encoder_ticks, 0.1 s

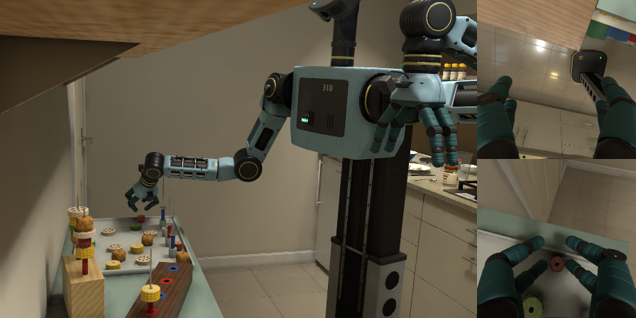R joints 7 18 23 80 -23 -77 158, 402 -606 69, 0 -64 -77, -100 0 0, 26, tips 19 -23 129, 19 20 129, -19 20 129, -19 -20 129. L joints 86 110 -57 125 -71 113 -70, 272 434 428, 0 0 -100, 0 -100 0, 112, tips 19 66 131, 19 -66 131, -19 -66 131, -19 66 131. Torso joints 874. Base. Camera 937 972 548, -50 -85 -18, -86 50 4
2127,2251,2308,2954,1786,1174,3850,26,19,-23,129,19,20,129,-19,20,129,-19,-20,129,3025,3298,1402,3473,1243,3330,1248,112,19,66,131,19,-66,131,-19,-66,131,-19,66,131,874,0,0,2048

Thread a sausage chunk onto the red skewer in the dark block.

2138,2236,2315,2898,1761,1224,3867,23,19,-28,131,19,28,131,-19,27,131,-19,-28,131,3025,3298,1403,3473,1244,3330,1248,112,19,66,131,19,-66,131,-19,-66,131,-19,66,131,874,0,0,2048
